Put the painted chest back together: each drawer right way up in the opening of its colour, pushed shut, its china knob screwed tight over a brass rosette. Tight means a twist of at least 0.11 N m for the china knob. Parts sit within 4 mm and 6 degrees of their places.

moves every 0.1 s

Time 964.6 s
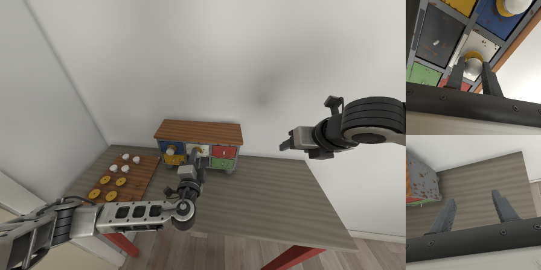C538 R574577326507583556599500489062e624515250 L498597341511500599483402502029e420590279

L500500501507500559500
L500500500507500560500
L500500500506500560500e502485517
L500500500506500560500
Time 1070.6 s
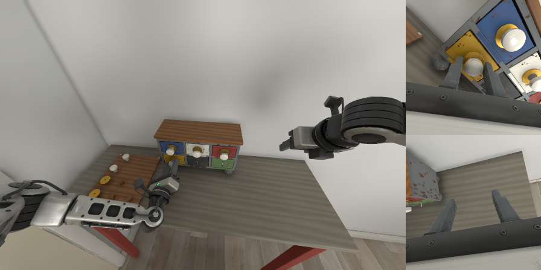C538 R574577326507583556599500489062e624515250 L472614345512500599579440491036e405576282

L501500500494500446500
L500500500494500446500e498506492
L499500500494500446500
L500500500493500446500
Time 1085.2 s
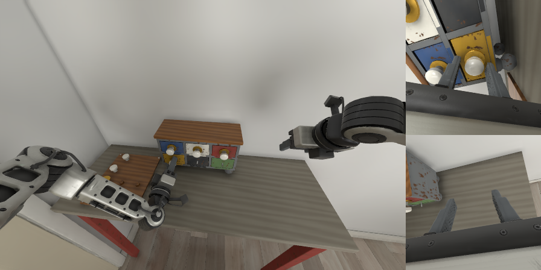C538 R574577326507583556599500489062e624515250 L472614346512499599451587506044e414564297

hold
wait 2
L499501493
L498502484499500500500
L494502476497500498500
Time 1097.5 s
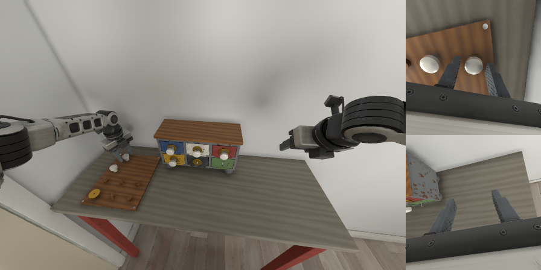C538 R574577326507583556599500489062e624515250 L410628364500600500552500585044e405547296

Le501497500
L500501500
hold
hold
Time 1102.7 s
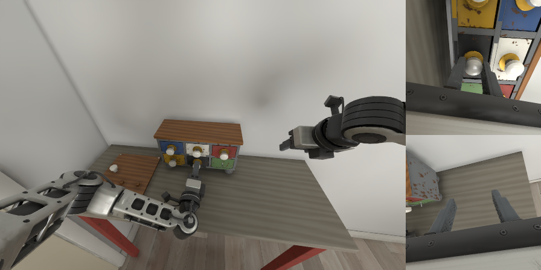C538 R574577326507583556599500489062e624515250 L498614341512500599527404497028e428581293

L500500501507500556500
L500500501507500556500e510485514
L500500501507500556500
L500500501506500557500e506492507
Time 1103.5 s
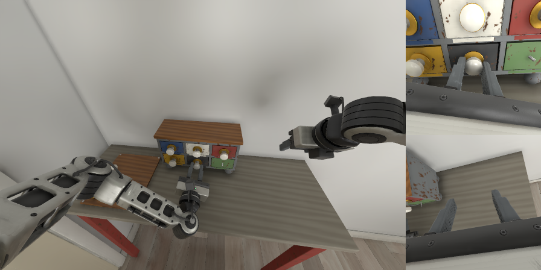C538 R574577326507583556599500489062e624515250 L498614341511500599592537490028e432575299

L500500501506500556500e499498501
L500500501506500557500e498501499
L500500501506500557500e499500500
L500500501506500556500e501496503
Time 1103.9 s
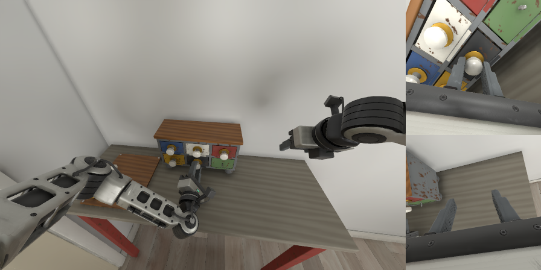C538 R574577326507583556599500489062e624515250 L498614341512500599534594496028e432575299

L500501501506500556500
L500501501506500555500
L500500501506500550500
L500501501504500544500e521479514
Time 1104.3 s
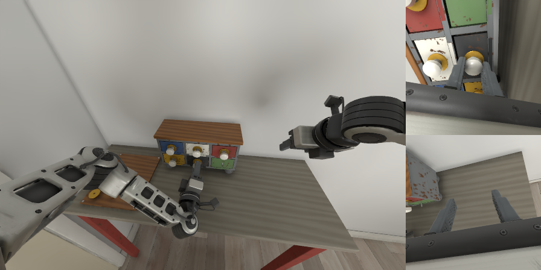C538 R574577326507583556599500489062e624515250 L498614341512500599459591505028e436570303

L500501501503500536500e536469519
L500500501502500521500
Le512490505
hold
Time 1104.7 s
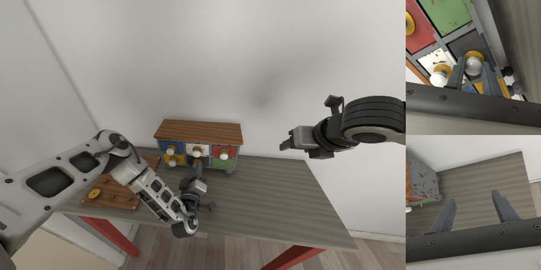C538 R574577326507583556599500489062e624515250 L498614341512500599437577508028e446562308

hold
L500500501500500500510
L500500501500500500508
hold
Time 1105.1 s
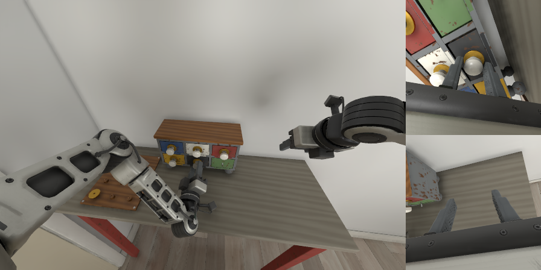C538 R574577326507583556599500489062e624515250 L498614341512500599436577508036e447561308

hold
L500501499499500492500
L500501499496500472500
L500501500494500453500e472523487
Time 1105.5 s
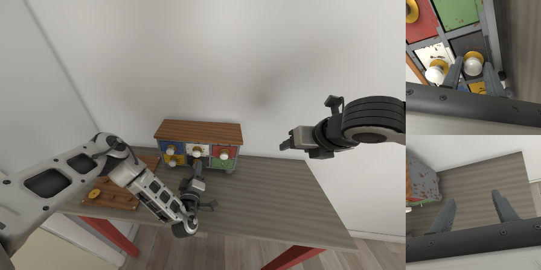C538 R574577326507583556599500489062e624515250 L498614341512500599460591505036e444563307

L500500500493500445500e464531480
L498500500494500444500
L499499500494500444500
L501499500494500444500
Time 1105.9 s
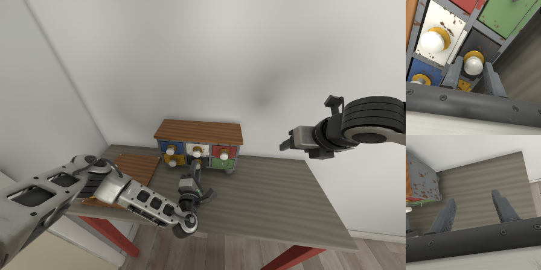C538 R574577326507583556599500489062e624515250 L497614341512500599531595496036e432574299

L501500500494500444500
L500501500494500444500
L499500500493500444500e491511488
L500500500493500444500
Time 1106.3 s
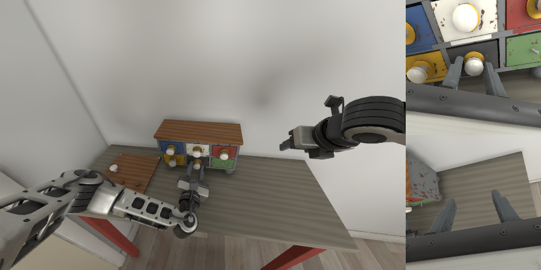C538 R574577326507583556599500489062e624515250 L497614341511500599595531489036e428580293

L501500500494500444500
L500500499494500444500e494512487
L499500499494500443500
L500500500493500443500
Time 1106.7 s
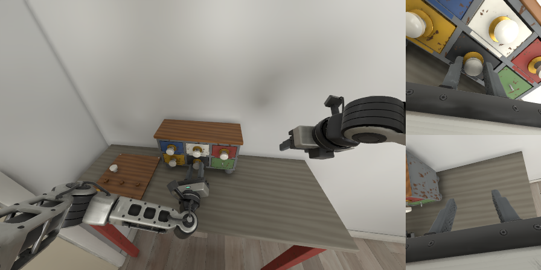C538 R574577326507583556599500489062e624515250 L497614341511500599586449490036e425585288

L500501500493500444500e496509488
L500500500494500444500
L500500500494500444500
L500500500493500444500e497509488
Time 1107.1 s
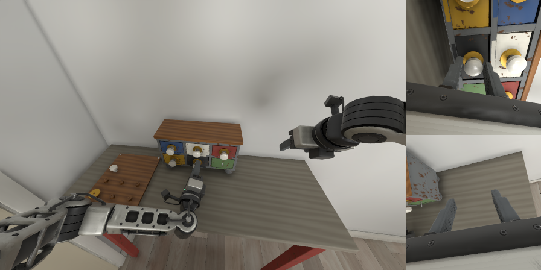C538 R574577326507583556599500489062e624515250 L498614341512500599520402498036e423590282

L500500500493500444500
L500500500494500451488
L500500500497500471500
hold
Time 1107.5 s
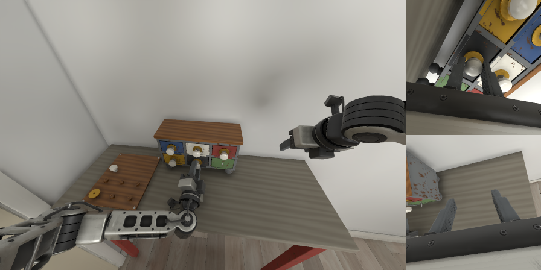C538 R574577326507583556599500489062e624515250 L498614341512500599465406504029e423593277

hold
L500500500501500507500e500496504
L500500500503500528500
L500500500506500547500
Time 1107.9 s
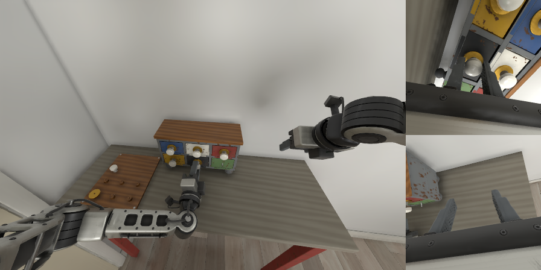C538 R574577326507583556599500489062e624515250 L498614341512500599481402503029e423592279

L500500500507500555500e502491514
L500500500507500556500
L500500500507500556500
L500500500507500556500e503489513
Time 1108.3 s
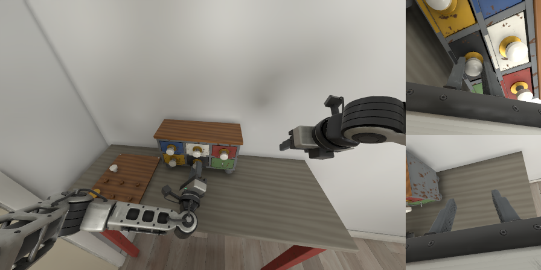C538 R574577326507583556599500489062e624515250 L498614341512499599567426492029e424588284

L500500500506500556500
L500500500506500557500
L500501500507500557500e506489514
L500501500507500556500
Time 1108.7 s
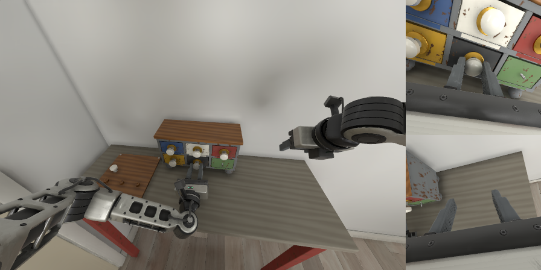C538 R574577326507583556599500489062e624515250 L498614341512499599599501488029e426584290

L500501501506500556500
L500501501506500556500e508486515
L500501501506500556500
L500501501506500557500
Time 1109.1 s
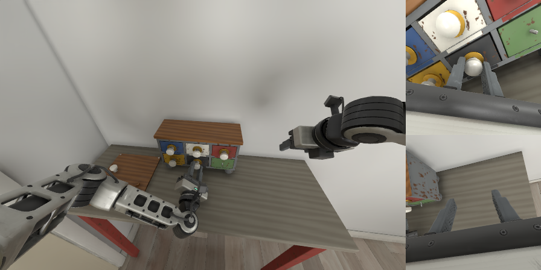C538 R574577326507583556599500489062e624515250 L498614341512500599566575492029e429578296

L499501500506500557500
L499501500506500556500e513484514
L499500501506500556500
L500500501506500554500
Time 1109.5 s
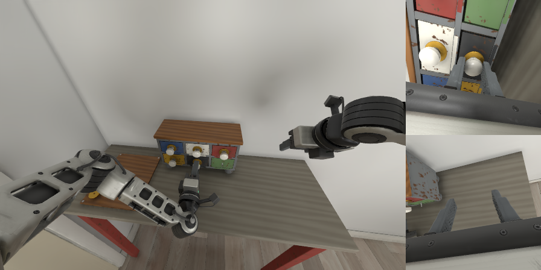C538 R574577326507583556599500489062e624515250 L498614341512500599489599502029e435571302

L499500501505499548500
L500501500504500543500e523480513
L500501501503500533500e532472516
L499500501502500517500
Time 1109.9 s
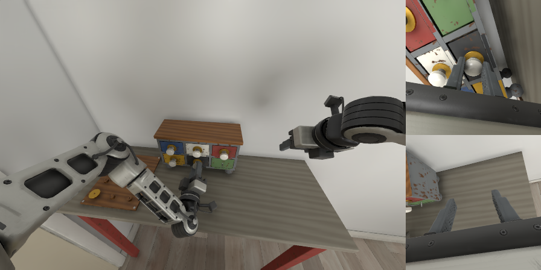C538 R574577326507582556599500489062e624515250 L498614341512500599438578508029e444563307

L499500501500499505500
hold
hold
L499500501500500499510
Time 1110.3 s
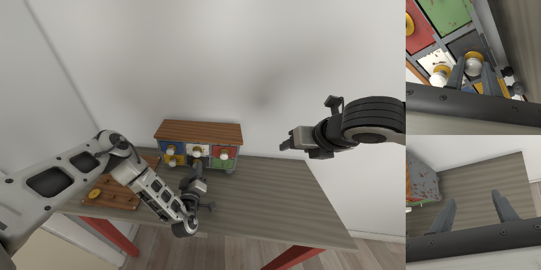C538 R574577326507583556599500489062e624515250 L498614341512500599436577508029e446562308

L499500501500500499507
hold
hold
L501500499498500489500
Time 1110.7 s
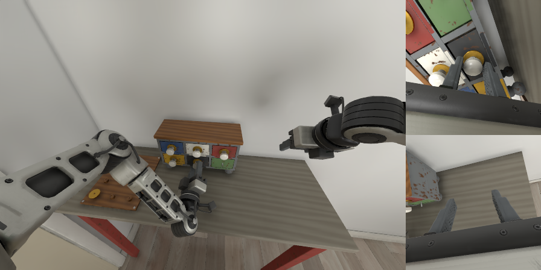C538 R574577326507583556599500489062e624515250 L497614342512500599438578508036e446562308

L501500499495500467500
L501501499494500450500e471525486
L500501500494500445500e467531480
L499500501494500445500
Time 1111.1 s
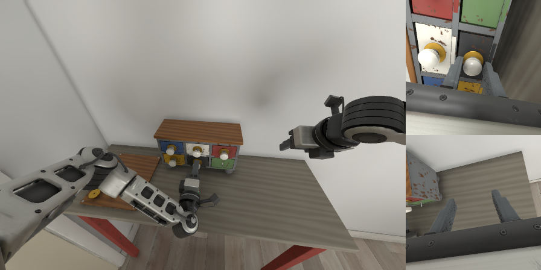C538 R574577326507583556599500489062e624515250 L498614342512500599504600499036e436570302

L500499500494500444500
L500500500493500444500
L500500500493500444500
L500500500494500444500
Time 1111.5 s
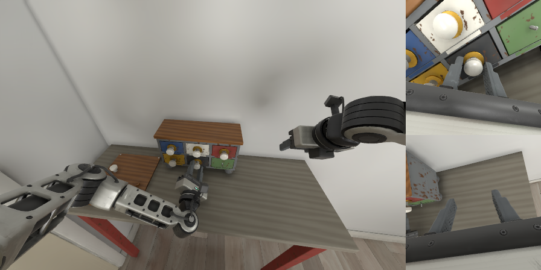C538 R574577326507583556599500489062e624515250 L498614342512500599577563491036e429578296

L500500500494500444500e492512488
L500500500494500444500
L500499500494500443500
L499500499493500444500e494511487
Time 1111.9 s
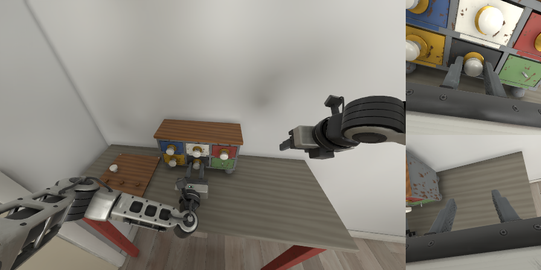C538 R574577326507583556599500489062e624515250 L497614342511500599598485489036e426583290

L500500499493500444500
L501500500494500444500
L500501500494500444500e496509487
L499500500493500444500
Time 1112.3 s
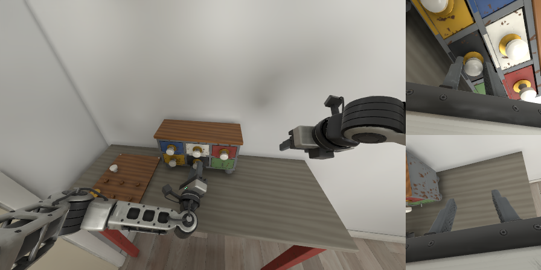C538 R574577326507583556599500489062e624515250 L498614342512500599555416493036e424588284

L500500500493500443500
L500500500494500443500e498509488
L500500500494500444500
L500500500495500455488
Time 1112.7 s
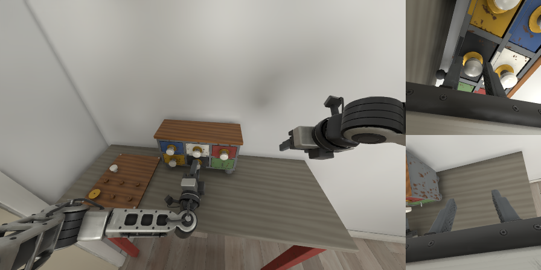C538 R574577326507583556599500489062e624515250 L497614342512500599485401501036e423592279

L500500499497500476500
L500500500
hold
L500500500501500511500
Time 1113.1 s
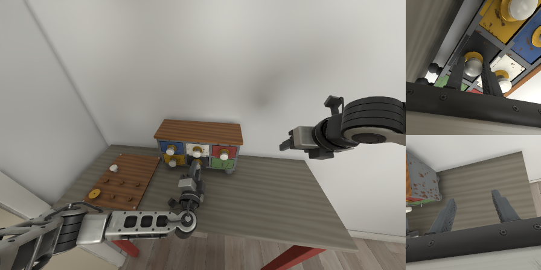C538 R574577326507583556599500489062e624515250 L497614341511500599464407504029e423593277

L500500500504500532500e501493510
L500500500506500549500
L500500501506500556500
L500500500506500556500e502490514
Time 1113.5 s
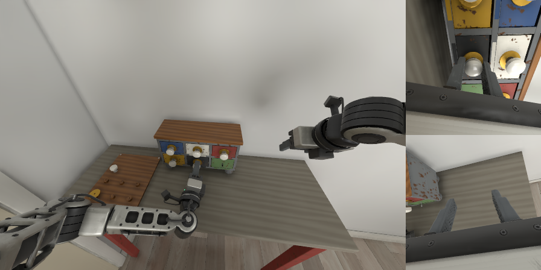C538 R574577326507583556599500489062e624515250 L498614342512499599535406495029e423590281

L500501500506500556500
L500501500506500557500
L500501500506500557500e504489514
L500501501506499556500
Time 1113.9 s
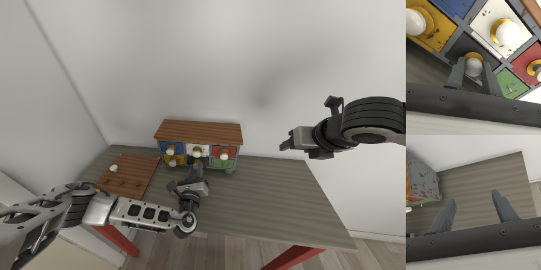C538 R574577326507583556599500489062e624515250 L498614342512499599588454489029e425586287

L500501501506499556500
L500501501506500556500e506488514
L500501500506500556500
L499501500506500557500
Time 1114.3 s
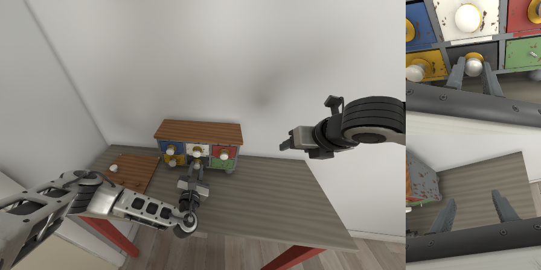C538 R574577326507583556599500489062e624515250 L498614342512500599589545489029e427581293

L499501501506500557500e510486514
L499501501506499556500
L499501501507499556500
L499500501507500556500e513484514
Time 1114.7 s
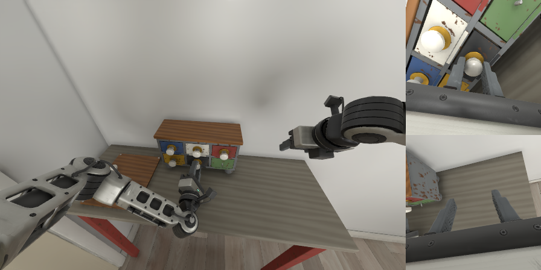C538 R574577326507583556599500489062e624515250 L498614342512500599536593496029e432575299

L499500501506500556500
L499500501506499554500
L499500501506500547500
L500501500505500542500e527477515
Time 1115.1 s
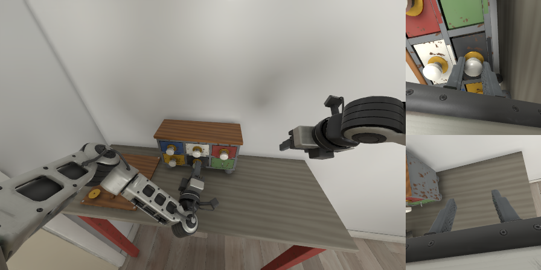C538 R574577326507583556599500489062e624515250 L498614342513500599453588506029e438568304

L499500501504499530500e532474515
L499500501502499514500
hold
hold
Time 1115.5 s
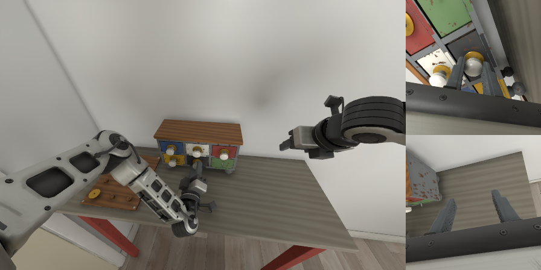C538 R574577326507583556599500489062e624515250 L498614342512500599436577508029e446562308

L500500500500500500500
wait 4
L500500500500500499510
L500500500500500499507
hold
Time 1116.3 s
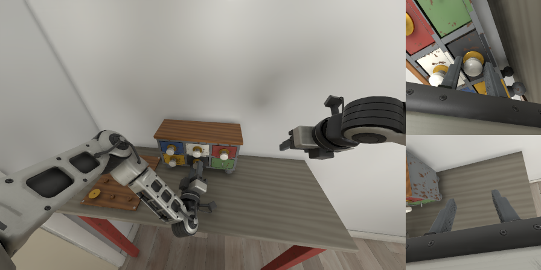C538 R574577326507583556599500489062e624515250 L498614342512500599437577508036e446562308

L500500500500500500500
L500500500498500489500
L500500500496500467500
L500500500494500450500e472523487
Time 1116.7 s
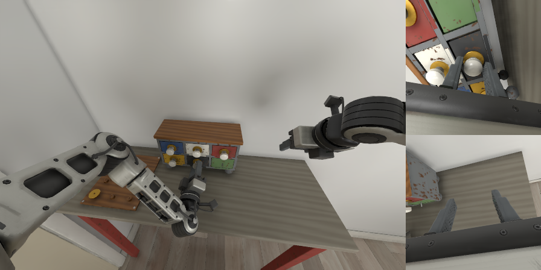C538 R574577326507583556599500489062e624515250 L498614342512500599455589505036e443564307

L500500500493500445500e466530480
L499499500494500444500
L500500500494500444500
L500500500494500444500
